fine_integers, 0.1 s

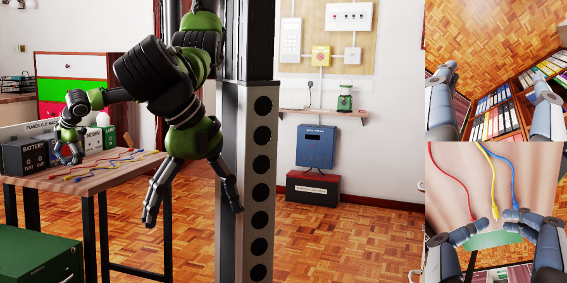R 430 -273 848, -3 3 -100, -60 80 4, 20, tips 0 -19 130, 12 18 130, -12 18 130. L 316 716 1007, 0 0 -100, -100 0 0, 126, tips 0 75 145, 12 -74 147, -12 -74 147. Base. Camera 550 1373 1261, -37 -91 -20, -93 37 1
43013,-27314,84821,9942,-29623,-539,2034,0,-1946,12972,1151,1798,13016,-1151,1798,13016,31584,71581,100679,22198,-22193,7,12610,0,7518,14543,1152,-7409,14653,-1151,-7409,14653,0,0,0

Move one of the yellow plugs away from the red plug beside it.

43384,-27144,83586,9962,-29635,-512,2035,0,-1975,12897,1151,1825,13030,-1152,1825,13030,31593,71566,100692,22194,-22187,7,12610,0,7520,14542,1152,-7410,14652,-1151,-7410,14652,-4,6,2
